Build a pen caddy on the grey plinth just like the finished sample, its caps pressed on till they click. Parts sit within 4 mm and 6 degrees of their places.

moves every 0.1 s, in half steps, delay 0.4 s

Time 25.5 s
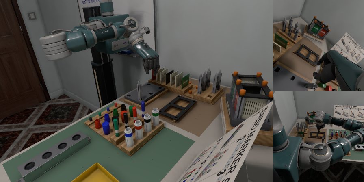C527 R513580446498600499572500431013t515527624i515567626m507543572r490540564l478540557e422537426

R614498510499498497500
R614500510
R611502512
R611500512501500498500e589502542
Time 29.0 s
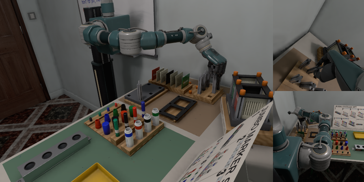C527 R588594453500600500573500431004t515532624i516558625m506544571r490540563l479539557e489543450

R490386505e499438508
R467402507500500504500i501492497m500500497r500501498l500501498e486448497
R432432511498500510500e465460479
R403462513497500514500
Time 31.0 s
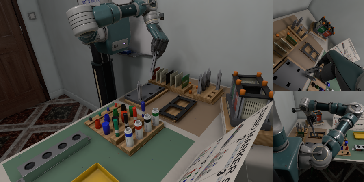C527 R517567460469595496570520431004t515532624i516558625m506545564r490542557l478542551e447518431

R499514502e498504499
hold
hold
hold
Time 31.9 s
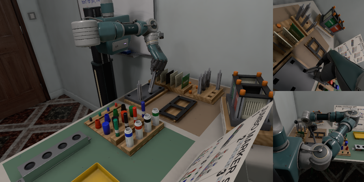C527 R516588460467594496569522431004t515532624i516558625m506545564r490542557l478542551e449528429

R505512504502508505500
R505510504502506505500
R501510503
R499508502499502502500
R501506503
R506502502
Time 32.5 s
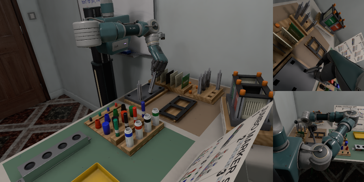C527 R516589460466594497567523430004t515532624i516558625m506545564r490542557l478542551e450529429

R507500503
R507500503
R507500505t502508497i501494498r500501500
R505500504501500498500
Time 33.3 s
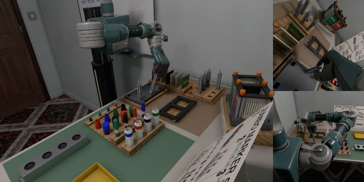C527 R518592460463593499565525428004t515532624i516558625m506545564r490542557l478542551e453530430

R471500502500500477500
R471504502500500477500
R471508504500500477500
R471510504501500479500
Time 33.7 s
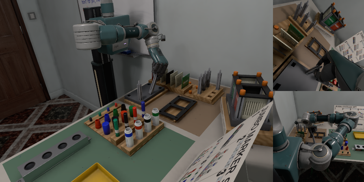C527 R517592460471596499567520428004t516533623i516559626m506545564r490542557l478542551e448531428

R482510504t500506499i501491498
R492508504501500496500
hold
hold
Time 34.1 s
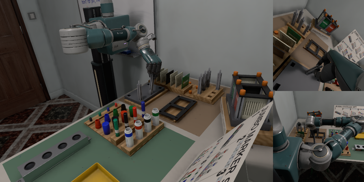C527 R512591460489599499569507428003t516534623i516560626m506545564r490542557l478542551e436534426

hold
hold
hold
R499498504500500504500
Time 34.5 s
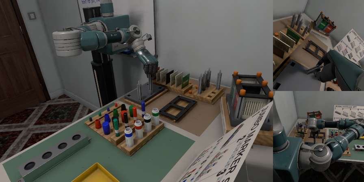C527 R510591460495600500569503428004t515533624i516559626m506545564r490542557l478542551e431535426

R500490504
R505490504500498506500
R507494503498498510500
R509496504498498510500
R509498504498500510500
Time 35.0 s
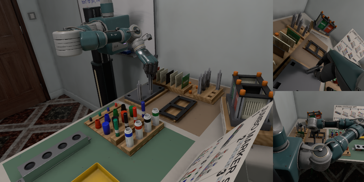C527 R510591460494600500569505428004t515533624i516559626m506545564r490542557l478542551e431535426

R509498504498500510500
R509498504498498510500
R509498504498498510500e520486503
R507498503498500510500
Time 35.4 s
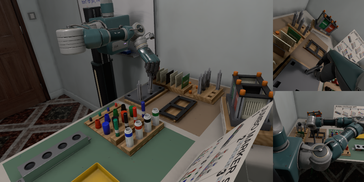C527 R511590460488599500570508429004t515532624i516559626m506545564r490542557l478542551e434533426

R507498503498500510500
R507498503500498511500
R509498504501498509500
R509498504499500508500
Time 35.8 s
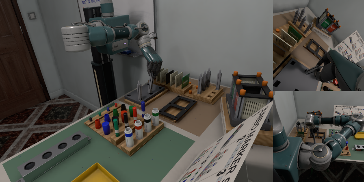C527 R513590460481598499570513429004t515532624i516559626m506545564r490542557l478542551e439531427

R509498504498500510500
R507498503498498510500
R506500502
hold
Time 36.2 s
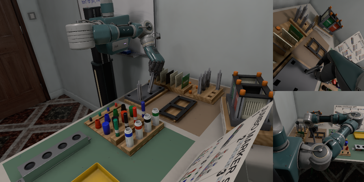C527 R514589460474597499569518430004t515532624i516559626m506545564r490542557l478542551e444530428

hold
hold
hold
hold
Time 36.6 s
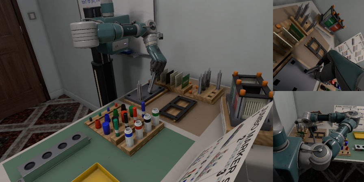C527 R515589460469595498569521430004t515532624i516559626m506545564r490542557l478542551e447529428

hold
R501506503
R504512501497502501500
R504512501
R504508501
R503504503
R505504504
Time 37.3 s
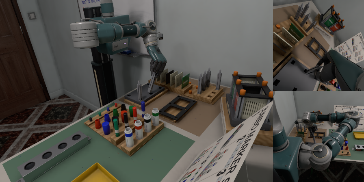C527 R515590460469595498569521430004t515532624i516559626m506545564r490542557l478542551e448529428

R506502502
R507500503
R507500503
R505500504501500498500
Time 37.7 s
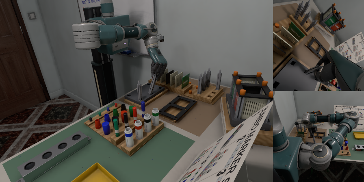C527 R516592460468595497568520429004t515532624i516559626m506545564r490542557l478542551e449530429

R497500503501500492500
R489500502499500485500
R480500503499500480500
R475500504500500477500
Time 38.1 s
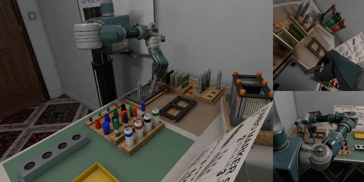C527 R518592460468595497568520429004t515532624i516559626m506545564r490542557l478542551e450530429

R473500503500500477500
R472502500500500477500
R473504503500500477500
R475504504501500479500
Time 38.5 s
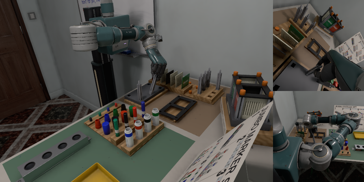C527 R516593460477597497569514429004t515533624i516559626m506545564r490542557l478542551e445532428

R484502503500500487500
hold
hold
hold
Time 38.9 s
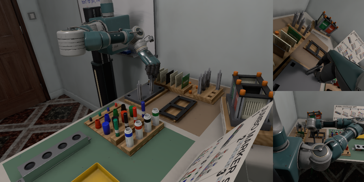C527 R511593460494600497571503429004t515533624i516559626m506545564r490542557l478542551e433535426

hold
hold
hold
R499506504
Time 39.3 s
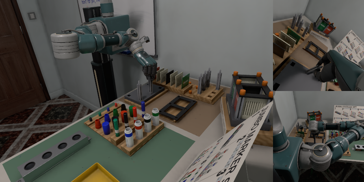C527 R509594460500600498571499429004t515532624i516559626m506545564r490542557l478542551e428537426

R499514504501498498500
R499518504e488506498
R497514501
R499508502
hold
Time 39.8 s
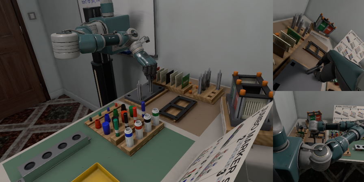C527 R509594460499600498571499429004t515532624i516559626m506545564r490542557l478542551e428537426

Rt499507498
hold
Rt500505499i501493498
Rt500502500i500498500
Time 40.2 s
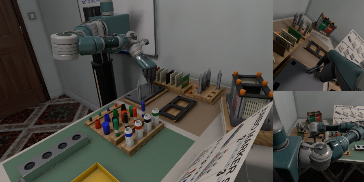C527 R509597460500600498571498430004t515533624i516559626m506545564r490542557l478542551e427538425

R499500502t500499500i500501500
R499498504i500501500
Rt501498500i500502500
R500496504t501497500i500502500
R501490503t500494500i499507499m500499501r500499501l500499501
R499470502i499507499m500499505r500499504l500500503
R501448503t499498500m500501504l501498505
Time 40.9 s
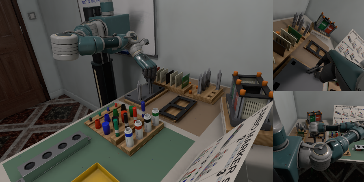C527 R509597460500600498571499430006t515531624i516560626m506545564r490542557l478542551e427538426

R516432504i500502500m500499506l500499503
R539428504t500501500m500500504r500498504l501498503
R574452502i500499500m500500502l501499503e563468504
R602480502m500500502r500499503e587482507
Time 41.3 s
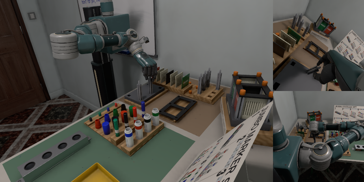C527 R509593460500600498571499430015t515526624i515567625m506544567r490541559l478541553e427537426

R616498503m500500503r500500502l500500502e601492514
R618498504
R616498503501498498500m500500502r500501502l500500501
R616498503
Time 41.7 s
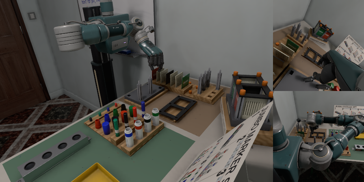C527 R519581460500600498571499430014t515526624i515568625m506544571r490540564l479539558e434530426

R616500503
R618500504e588504539
R618500504e588504546
R616500503500500500500e589502554
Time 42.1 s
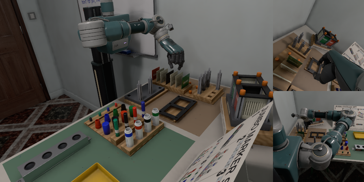C527 R544581460500600499572500431014t515526624i515568625m506544574r490540566l478539559e455529430

R617500501
R617502501
R610512503
R596526502499498497500
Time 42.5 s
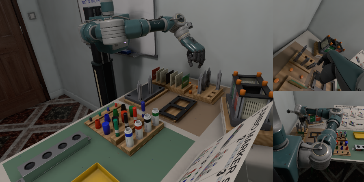C527 R568581461500600499572500431014t515526624i515568625m506544574r490541566l478539559e473530439

R559544501
R522558500499500497500
R500558500
R496546500
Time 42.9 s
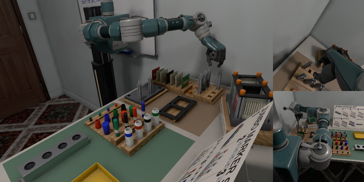C527 R591583461499600500572501431014t515526624i515568625m506544574r490541566l478539559e491532453

R497528501
hold
hold
Re501514503
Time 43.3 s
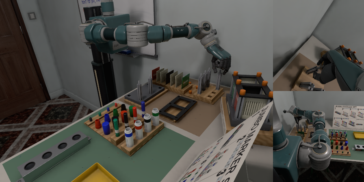C527 R596594461499600500572500431014t515526624i515568625m506544574r490541566l478539559e497539459

hold
hold
hold
hold
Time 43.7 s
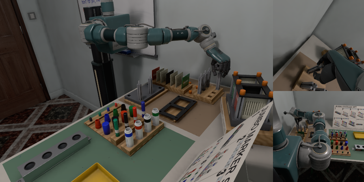C527 R596596461500600500572500431014t515526624i515568625m506544574r490541566l478539559e497541459

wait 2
R499496502
R499494502
hold
R497498501
hold
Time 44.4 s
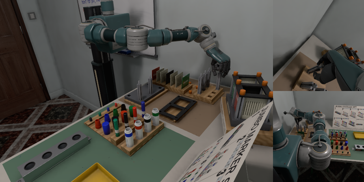C527 R596596461500600500572500431014t515526624i515568625m506544574r490541566l478539559e496543459

hold
Rt500502500i500497500
Rt500504500i500495500
Ri500495500
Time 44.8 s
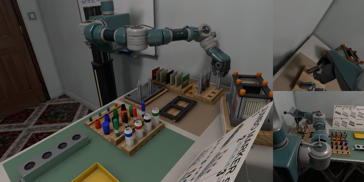C527 R596595461500600500572500431014t515526624i515568625m506544574r490541566l478539559e496542459

Rt500504500i500495500
Rt500503500i501495500
Rt500503500i501495500
Rt500501500i500498500
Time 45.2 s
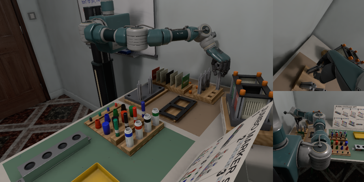C527 R596595461500600500572500431010t515529624i515564626m506544574r490541566l478539559e496542459

Rt500503499i500496498m500500499r500500499
Rt501507498i501492497m500500497r500500497l501500497
hold
R499496502t501508498m500500497r500500497
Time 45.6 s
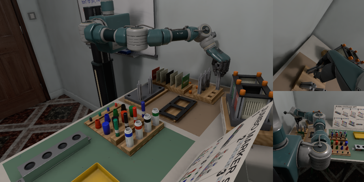C527 R596595461500600500572500431005t515531624i516560626m506544574r490541566l478539559e496542459

R499482504m500500497r500500497l501500497
R499464504m500500497
R499448504m500500497r500500497
R499436502m500500497r500500497l500501498
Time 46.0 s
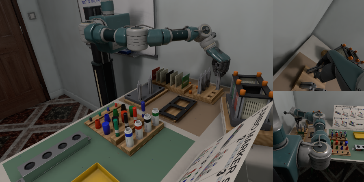C527 R596596460500600500572500431004t515532624i516558625m506544572r490540564l479539557e496542459

R499414502
R495396502m500500497r500501498e502448507
R483388506499500502500m500500497l500501499e494436504
R464394510498500506500
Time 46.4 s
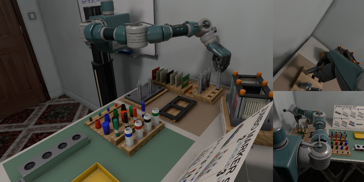C527 R596588461500600500572500431004t515532624i516559625m507544568r490540560l479539554e496540458

R434426518498500510500m500501499r499501499l500501499
R406462523499500515500
R388488524500500517500
R385498528500500517500r500501499e447486453
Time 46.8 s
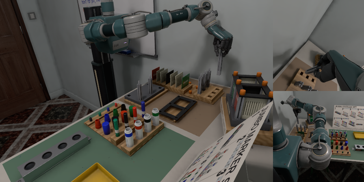C527 R594567461499600499572500431004t515532624i516559625m507544564r490541558l479541552e496529459

R384502529497500518500
R384502529497500518500
R386504530499500519500e454490470
R387504528499500519500e449466477
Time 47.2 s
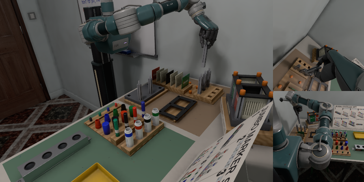C527 R575559465490599499572506431004t515532624i516559625m507545564r490542557l478541552e487523451

R389510529499500521500e445444486
R393522528497500518500e448444491
R419556523499500515500e465474491
R450588513500500511500e486512486
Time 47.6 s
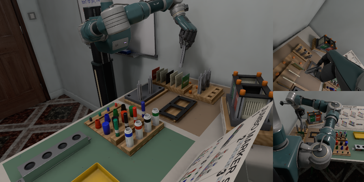C527 R551560471479598497571513431004t515532624i516559625m507545564r490542557l478541552e476520443

R478608507e507542488
R494604504e514548490
R498578506
R498550506
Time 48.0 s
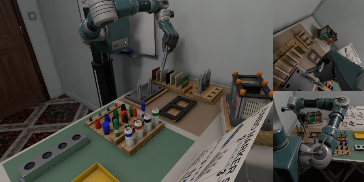C527 R531567475469595495570519431004t515532624i516559625m507545564r490542557l478541552e466510440

R499524504
hold
R501500503
hold
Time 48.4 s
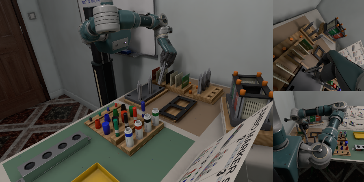C527 R530584475467594495569521431004t515532624i516559625m507545564r490542557l478541552e468518438

hold
hold
hold
hold
hold
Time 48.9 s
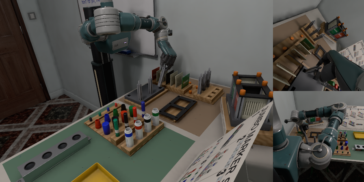C527 R530588475467594496569521431004t515532624i516559625m507545564r490542557l478541552e469520438

R501508503501504503500
R504514501505506504500
R506516502
R504510501
R503506503
R503502503
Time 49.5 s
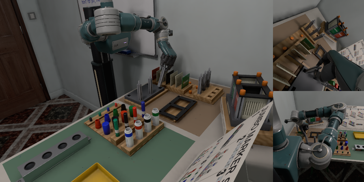C527 R530589475466594497568522430004t515532624i516559625m507545564r490542557l478541552e469521438

R506502502
R507500503
R507500503
R505500504
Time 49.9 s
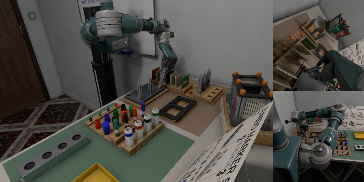C527 R531591475465594499567524430004t515532624i516559625m507545564r490542557l478541552e470522438

R497500503500500494500
R488500504500500487500
R480500503501500481500
R473500503500500477500
